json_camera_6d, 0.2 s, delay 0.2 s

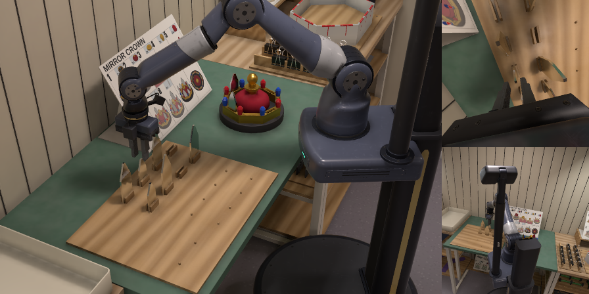R -223 18 1696, 1 81 59, 89 26 -37, 24. Base. Camera 1119, -1 -81 -59
{"arm": {"position": [-0.223, 0.018, 1.696], "rotation": [0.453, -0.530, 0.717, 0.892, 0.259, -0.372], "gripper": 0.024}, "base": [0.000, 0.000, 0.000]}

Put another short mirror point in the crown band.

{"arm": {"position": [-0.222, 0.044, 1.715], "rotation": [0.447, -0.532, 0.719, 0.895, 0.255, -0.367], "gripper": 0.024}, "base": [0.000, 0.000, 0.000]}
